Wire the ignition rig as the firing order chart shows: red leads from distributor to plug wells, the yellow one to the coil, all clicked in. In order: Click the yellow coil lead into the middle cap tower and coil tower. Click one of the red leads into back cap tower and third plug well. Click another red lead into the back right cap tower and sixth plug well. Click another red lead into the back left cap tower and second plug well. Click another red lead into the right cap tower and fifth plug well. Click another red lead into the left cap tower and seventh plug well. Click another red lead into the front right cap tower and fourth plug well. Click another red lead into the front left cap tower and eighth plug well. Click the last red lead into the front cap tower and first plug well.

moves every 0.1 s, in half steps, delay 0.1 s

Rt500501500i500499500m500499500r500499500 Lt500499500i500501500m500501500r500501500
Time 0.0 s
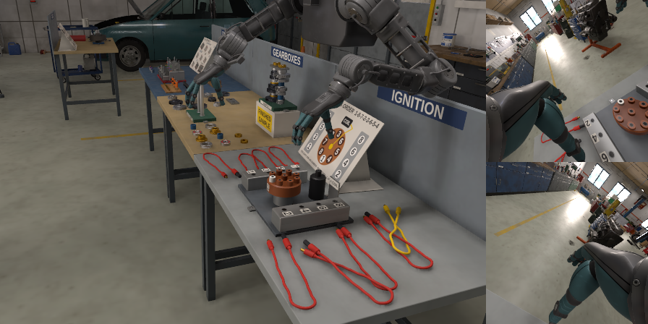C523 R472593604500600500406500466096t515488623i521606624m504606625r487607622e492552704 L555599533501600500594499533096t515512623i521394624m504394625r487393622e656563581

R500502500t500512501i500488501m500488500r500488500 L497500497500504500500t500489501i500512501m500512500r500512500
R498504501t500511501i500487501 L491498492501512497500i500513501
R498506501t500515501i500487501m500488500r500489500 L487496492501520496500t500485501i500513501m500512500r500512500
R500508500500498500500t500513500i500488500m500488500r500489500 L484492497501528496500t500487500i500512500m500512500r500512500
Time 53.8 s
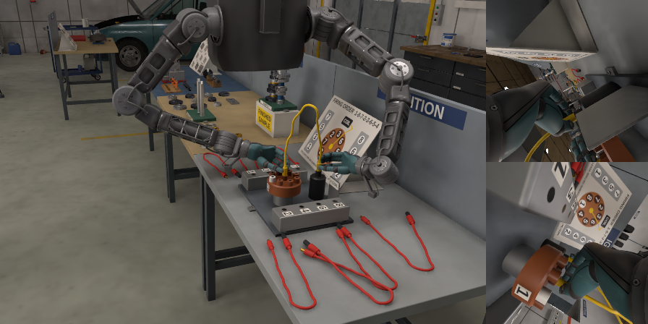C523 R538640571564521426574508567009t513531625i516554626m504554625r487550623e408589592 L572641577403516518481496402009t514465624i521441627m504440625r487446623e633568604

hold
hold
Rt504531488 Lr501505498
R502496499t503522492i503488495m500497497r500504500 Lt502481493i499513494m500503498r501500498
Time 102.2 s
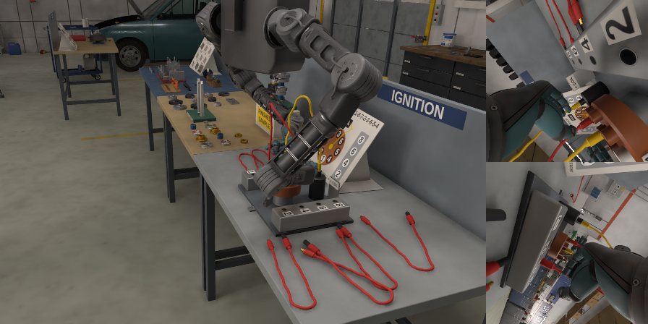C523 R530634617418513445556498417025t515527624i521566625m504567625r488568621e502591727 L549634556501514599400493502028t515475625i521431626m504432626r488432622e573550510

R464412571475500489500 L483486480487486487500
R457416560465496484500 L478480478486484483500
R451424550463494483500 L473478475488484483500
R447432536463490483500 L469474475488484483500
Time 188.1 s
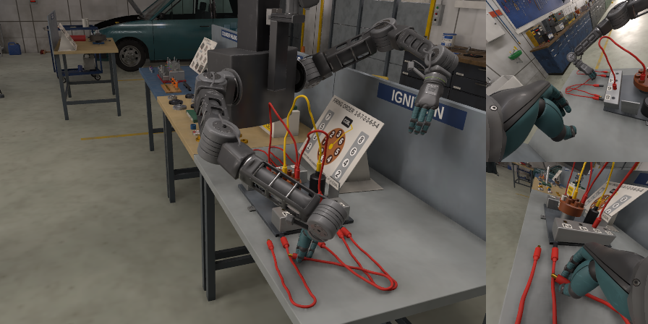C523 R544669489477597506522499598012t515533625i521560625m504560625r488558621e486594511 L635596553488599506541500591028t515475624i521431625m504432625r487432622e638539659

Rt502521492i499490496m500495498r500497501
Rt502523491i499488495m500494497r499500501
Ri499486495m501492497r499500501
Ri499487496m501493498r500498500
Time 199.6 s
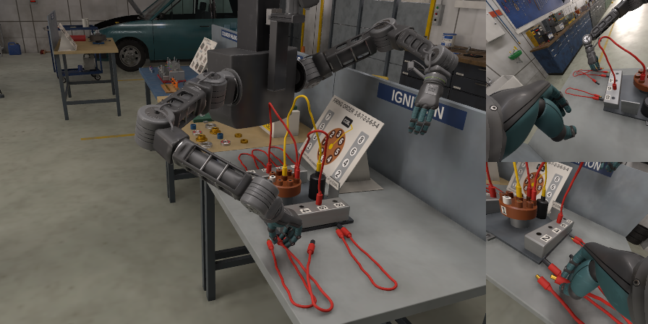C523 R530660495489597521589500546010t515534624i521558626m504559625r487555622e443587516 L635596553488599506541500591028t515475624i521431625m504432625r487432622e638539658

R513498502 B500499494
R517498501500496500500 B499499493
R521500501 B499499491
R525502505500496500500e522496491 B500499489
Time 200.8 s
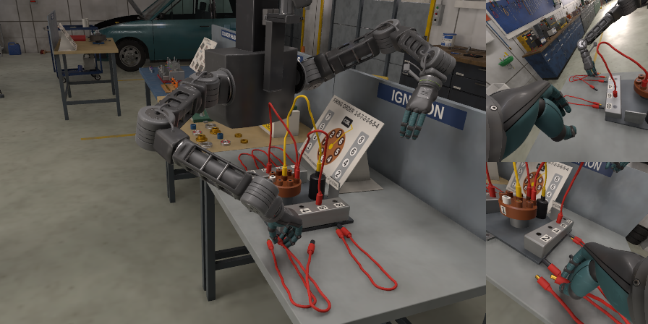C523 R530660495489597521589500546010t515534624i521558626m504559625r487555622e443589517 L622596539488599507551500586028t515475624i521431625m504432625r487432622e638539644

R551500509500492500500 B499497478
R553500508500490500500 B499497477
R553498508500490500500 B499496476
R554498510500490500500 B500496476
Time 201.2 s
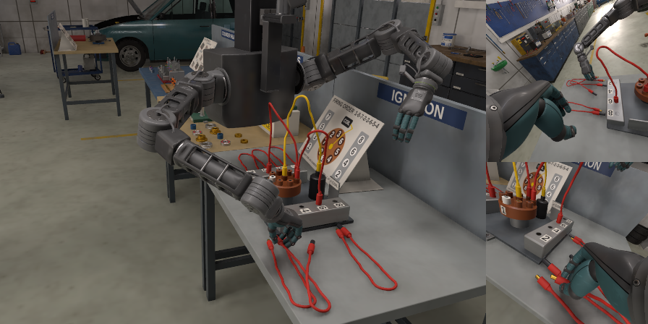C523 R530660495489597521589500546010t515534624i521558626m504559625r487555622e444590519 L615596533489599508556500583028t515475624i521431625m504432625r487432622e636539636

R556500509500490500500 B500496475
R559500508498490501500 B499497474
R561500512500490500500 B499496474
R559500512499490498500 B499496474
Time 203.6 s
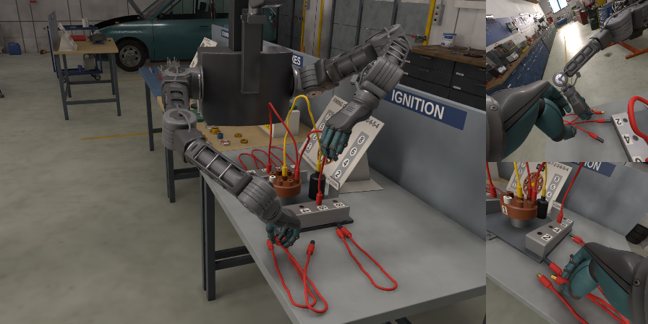C523 R529660495489597521589500545010t515534624i521558626m504559625r487555622e458595536 L561596499493599511583500556028t515475624i521431625m504432625r487432622e619539587

R518500505500496500500 B500499490
R516500503 B501498492
R513500500500498500500 B500499494
R509500501500498500500 B500499496
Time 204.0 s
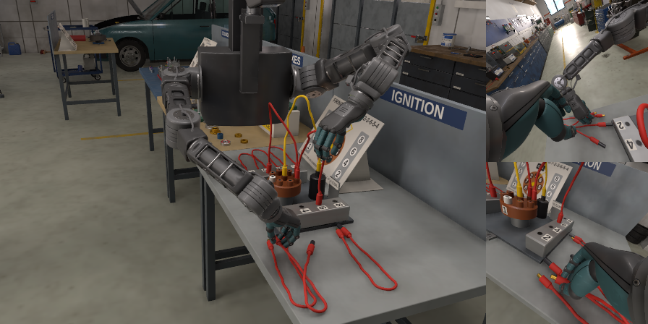C523 R529660494489597521589500545010t515534624i521558626m504559625r487555622e460595538 L556596497493599512584500554028t515475624i521431625m504432625r487432622e617539584

R508500504
hold
hold
hold
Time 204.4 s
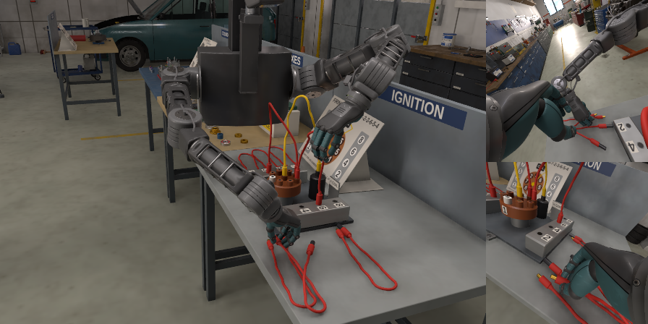C523 R529660494489597521589500545010t515534624i521558626m504559625r487555622e460595538 L556596497493599512585500553028t515475624i521431625m504432625r487432622e617539584

hold
hold
L494502506499506498500
R497498499 L487510513498514494500
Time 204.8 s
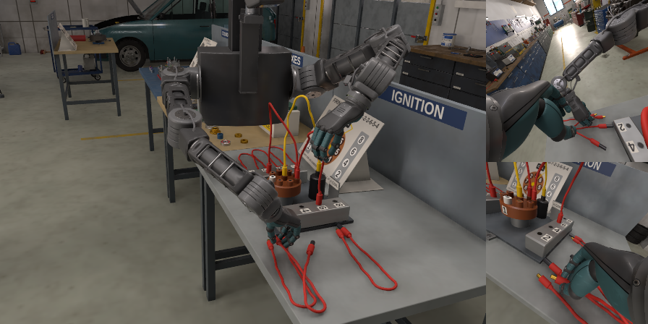C523 R529660495489597521589500545010t515534624i521558626m504559625r487555622e460595538 L556596497493599511585500553028t515475624i521431625m504432625r487432622e617539584

R495498497 L486532515498522492500
R492498496 L487556511498530492500
R490500495 L489578506498536492500
R490500495 L492590502498538494500
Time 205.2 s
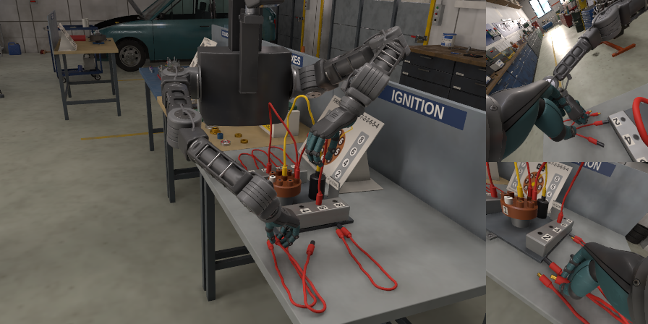C523 R528659494489597521589500545010t515534624i521558626m504559625r487555622e460595538 L553604500500599510593496538028t515475624i521431625m504432625r487432622e616543579

R489500493 L494600500501538496500
R490500495 L495604497501540497500
R490500495 L496606493500540500500
R490500495 L498606492501540502500
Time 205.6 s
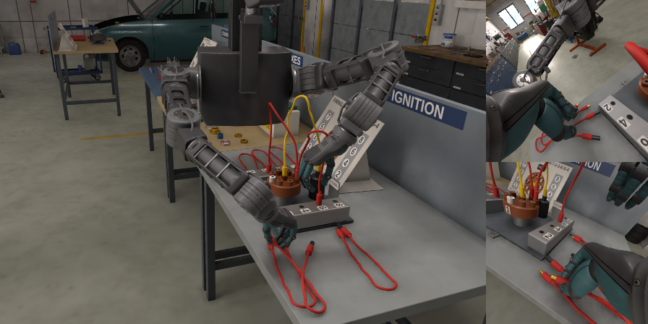C523 R526659493489597521589500545010t515534624i521558626m504559625r487555622e459595538 L552624500505599510599494511028t515475624i521431625m504432625r487432622e613555570

R490500495 L497606490501540504500
R492500496 L496606489502538506500
R492500496 L496600489500536506500
R495500497 L498592488500532506500
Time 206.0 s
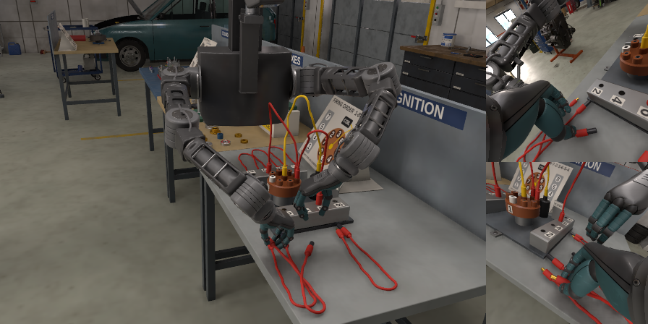C523 R524660492489597521589500545010t515534624i521558626m504559625r487555622e458595538 L552645498504599509599497484028t515475624i521431625m504432625r487432622e606570562

R495500497 L498574488499522504500
L499556490501514502500
L498530494
L499512496
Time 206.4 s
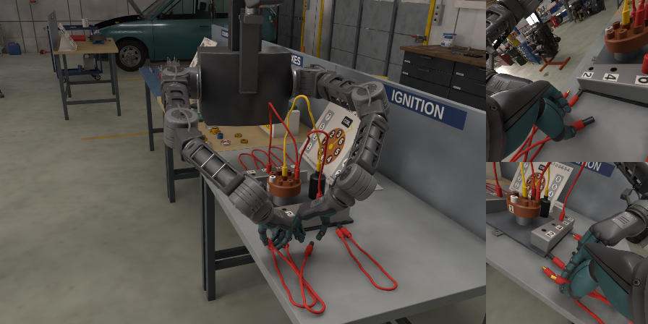C523 R523660492489597521589500545010t515534624i521558626m504559625r487555622e458595538 L551659496503600509595500470028t515475624i521431625m504432625r487432622e599580558

hold
hold
hold
hold
hold
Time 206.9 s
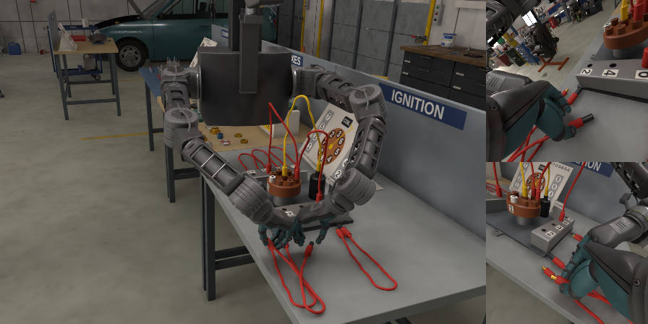C523 R523660492489597521589500545010t515534624i521558626m504559625r487555622e458595538 L551660495503600508595500470028t515475624i521431625m504432625r487432622e599580558

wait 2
L498520501496504501500
L496540501494508502500
L496546501496508501500
L498538501
L500526500e491510499
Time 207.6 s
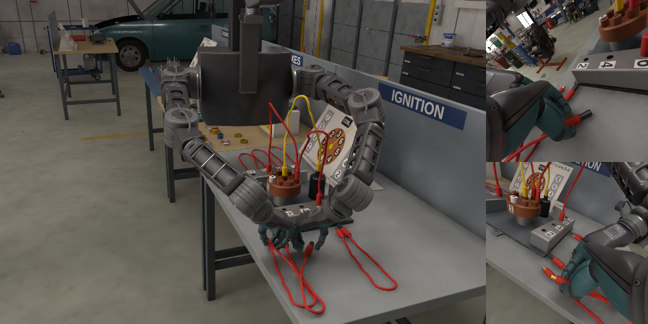C523 R523660492489597521589500545010t515534624i521558626m504559625r487555622e458595538 L550667495502600506594500466028t515475624i521431625m504432625r487432622e597585558

L501518502e496504499
L500508500e496498499
Le497502499
hold
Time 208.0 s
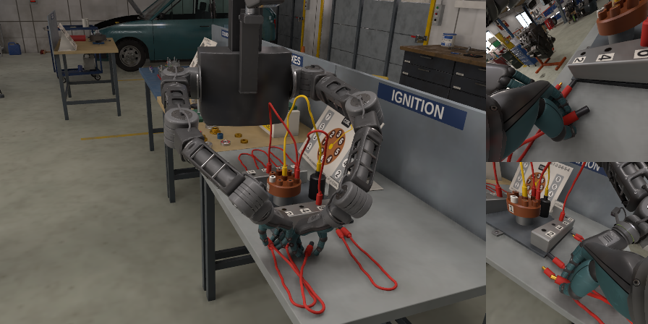C523 R523660492489597521589500545010t515534624i521558626m504559625r487555622e458595538 L550670496502600506594500466028t515475624i521431625m504432625r487432622e596585557

hold
Lm500499501
hold
Lt500496500i500504500m500503501r500506500
L500504500500500500500m500504500
L500508500t500496500i500504500m500504500r500506500
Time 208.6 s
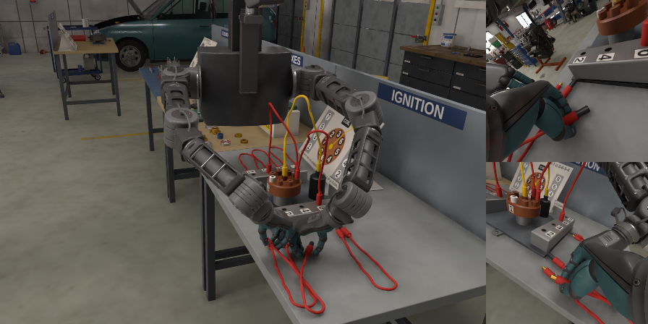C523 R523660492489597521589500545010t515534624i521558626m504559625r487555622e458595538 L550670495502600506594500466023t515472624i521434625m504434625r487436622e596586557

Lt500496500i500504500m500505500r500506500
L503506501t500496500i500504500r500506500
Li500504500m500503501r500506500
Lt500501500i500505500m500504501r500506500
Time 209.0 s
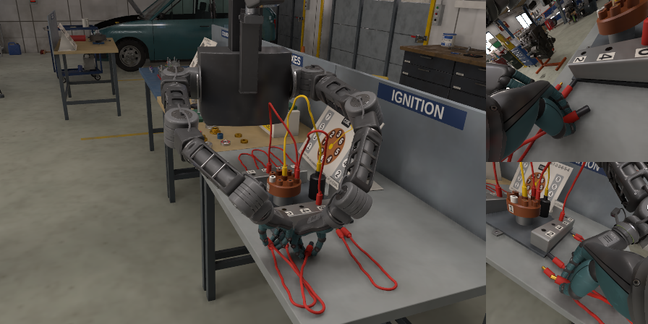C523 R523660492489597521589500545010t515534624i521558626m504559625r487555622e458595538 L550670495502600505594500466016t515470625i521438625m504438625r487443622e596586557

Li500499500m500501501r500506500
R500498500 L503504501500500500500t500491498i500504499m500500499r500499500
R504486499501498496500 L502490499497502503500t501480494i500507497m500501499
R504472499500494494500 L500474500494506508500t502475492i499513496m500505498
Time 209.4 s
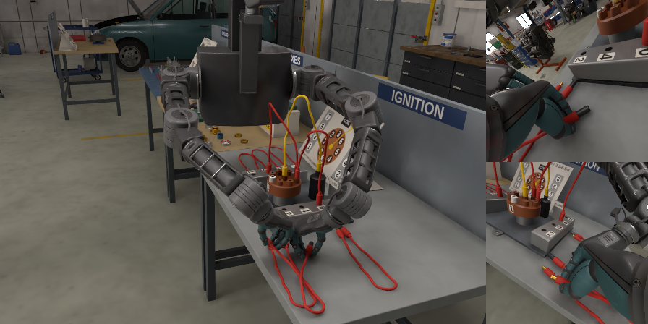C523 R523659492490597521589499545010t515534624i521558626m504559625r487555622e458595538 L550670495501600505594501465014t515468624i521439625m504439625r487445622e597586558

R503462503501490489500 L496458499489512516500t502478492
R501458508501486485500 L496454501484516522500
R499458517499484479500 L496454506481518525500i500513495m500506498r500501500
R496460527499484477500 L497454509480520528500
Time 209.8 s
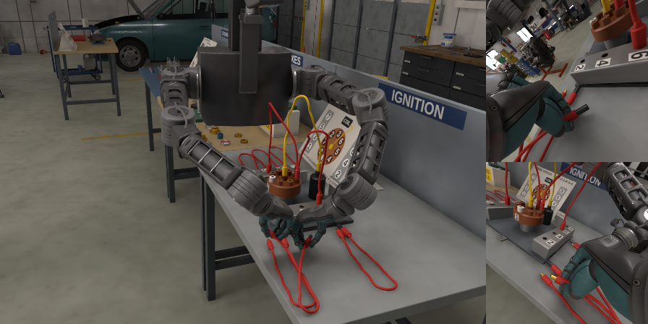C523 R524651493498598521584491553010t515534624i521558626m504559625r487555622e454592537 L549661495488599495589509456009t515464623i521440625m504440625r487444622e604582561

R494462533501484477500 L497458511480522530500t502481493
R493464536501484477500t501517494i499488495m500495498r500497500 L498460513480522530500
R493468538498484475500t502519493i499487495m500494498 L499464515480522530500
R493470542498486473500t501516495i499489496m500495498 L499466515480522528500
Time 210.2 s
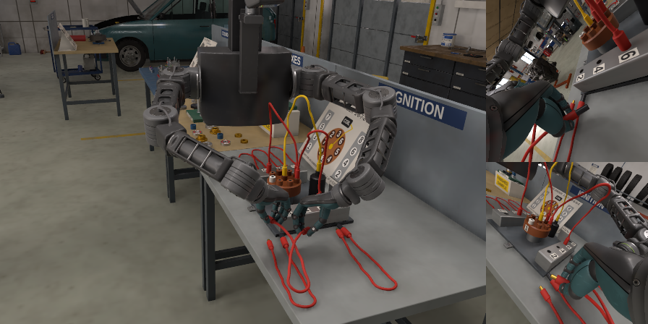C523 R523643500512597520575478562010t515534624i521558626m504559625r487553622e441593536 L548652497466593484579518441009t516464623i522440625m504440625r487444622e612583565

R492470547496486474500 L499468517480524528500
R491472551496488474500 L499470517480524528500
R492472553495488472500 L498472520482524529500
R493474555494490470500 L498472520482524529500
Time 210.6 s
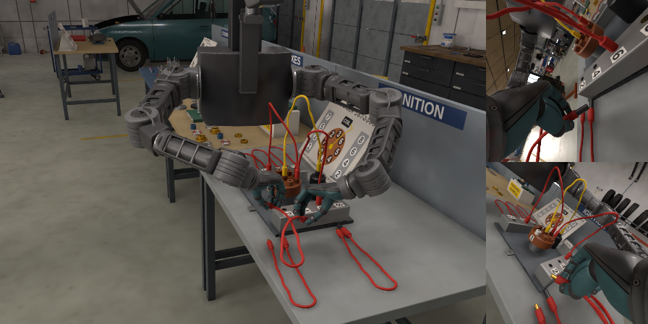C523 R522637510528594519564467569010t516533624i521558626m504558625r487553622e428595538 L547645501446582478564522426009t516464623i522440625m504440625r487444622e617585569

R491476558493490471500 L499474521482524527500
R493478561490490470500 L499474521480524528500
R493478563488490468500 L497476522482526527500
R495480567486492469500 L497478522482526527500
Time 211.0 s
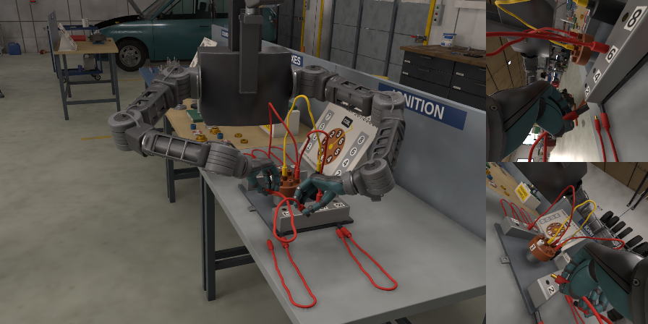C523 R522632522546587514551460576009t516534624i520558626m504558625r487552622e415599543 L546640505428566479546522414009t516464623i522440625m504440625r487444622e619588572

R496480571484492470500 L495480525482526527500
R497482575481492468500t500510497i500492497m500498499 L496480527483526526500e501508502
R500484576479492467500t499507498i500493498m500499500 L494480527483526526500
R500486578476494466500 L494482527485526526500
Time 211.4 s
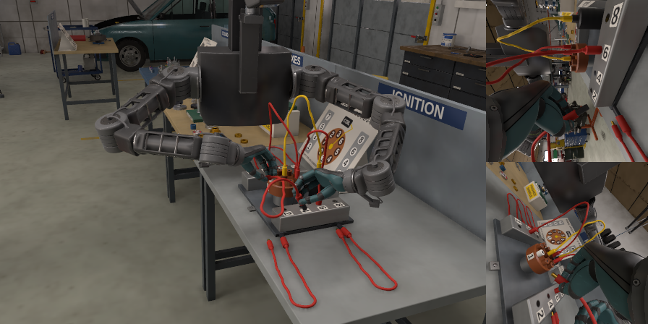C523 R522628537564577506539461584009t517534624i521559626m504557624r487552622e404603549 L545635510414550485526516405009t516464623i522440625m504440625r487444622e620590572

R505490578477494468500 L492488528487526525500
R507492578475494468500 L492490528487524523500
R512496576471496469500 L492492528488524521500
R516498575470496472500 L493494530490522520500
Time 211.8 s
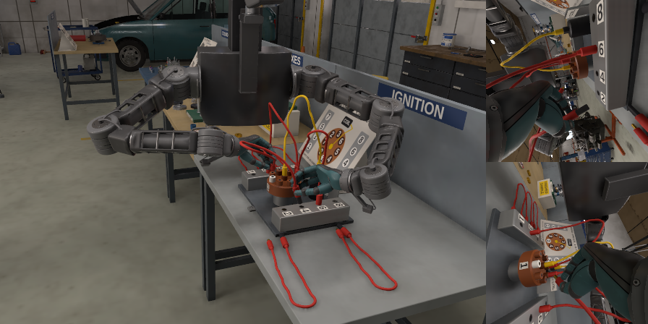C523 R524625552579561496528470591000t515539623i520553624m504556625r487552622e396608557 L543632517406534497507510401009t516464623i522440625m504440625r487444622e619594572

R520502573470496474500t500503499i500498499m500499499 L491500530492522520500
R526506572469496475500t500499502i501499501m500497501r500499500 L491504530494520519500
R533512569467496475500i501498501m500497501 L488508529494520519500
R541514569467496477500t500500502i500498501m500497501 L487512532495518516500
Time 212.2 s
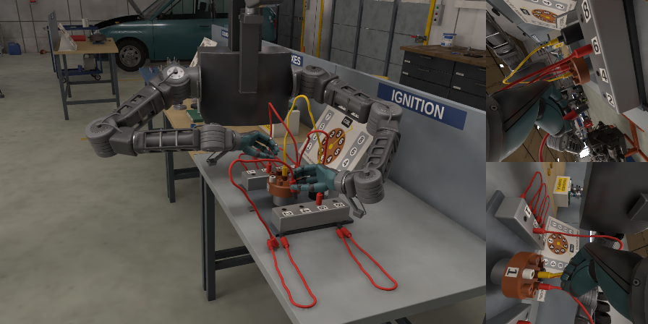C523 R529626566589543486522487597000t515539624i521552625m504554625r487551622e395612560 L541632523403521509492504400009t516464623i522440625m504440625r487444622e617597572

R548520562468496479500t500504500m500496500 L485518530496516514500
R552522555471496482500t500504499i499497499m500498499 L486522528497514511500
R536516532t501513495i499491497m500496498r500496500 L491516518499508509500
Rt502521491i499486494m501495497
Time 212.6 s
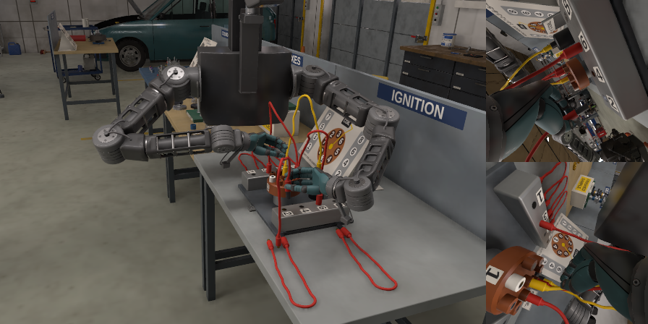C523 R538629576594529481519502598000t515540624i521550625m504551624r487550622e401617559 L538635529402513518482501402009t516464623i522440625m504440625r487444622e615601572

Rt503524490i499487494m501494498
L499500498499500498500
hold
Rr500504500 L500500500
